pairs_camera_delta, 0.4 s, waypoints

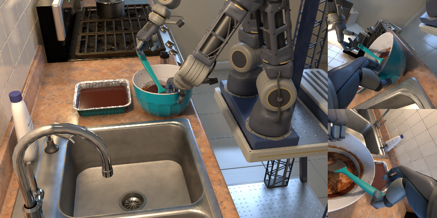R -62 -209 1324, -4 78 62, -78 37 -51, 23, tips 14 15 90, 14 64 91, 5 37 62, -8 33 55. L 47 -36 1222, -5 76 65, 39 61 -68, 13, tips 13 -26 104, 18 -53 105, 3 -52 105, -10 -53 102. Camera 1654, 0 -84 -55

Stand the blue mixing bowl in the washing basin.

R: position x=-23 y=-87 z=+15 rotation rx=-3.2 ry=+5.1 rz=+2.8 grip=+1 thumb thumb_x=+0 thumb_y=+0 thumb_z=+0 index index_x=+0 index_y=+0 index_z=+0 middle middle_x=+0 middle_y=+0 middle_z=+0 ring ring_x=+0 ring_y=+0 ring_z=+0 | L: position x=+0 y=+0 z=+0 rotation rx=+0.1 ry=+0.2 rz=+0.0 grip=-11 thumb thumb_x=+0 thumb_y=-5 thumb_z=+0 index index_x=+0 index_y=+7 index_z=+0 middle middle_x=+0 middle_y=+8 middle_z=+0 ring ring_x=+0 ring_y=+6 ring_z=+0
